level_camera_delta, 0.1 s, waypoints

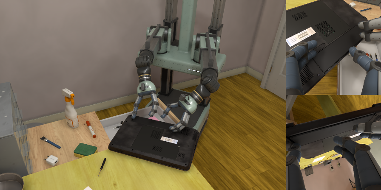R 33 689 905, 12 69 -71, 92 -35 -19, 70, tips 0 -79 144, 12 8 147, -12 8 147. L 120 704 864, -73 62 -29, -45 -12 89, 67, tips 0 42 145, 12 -41 147, -12 -44 146. Camera 1000, 0 55 84, 100 -1 0

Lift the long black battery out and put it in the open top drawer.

R506505497501501498496t500504502i500499500m500500500 L484510508503502500488t500500500i500500500m500505501
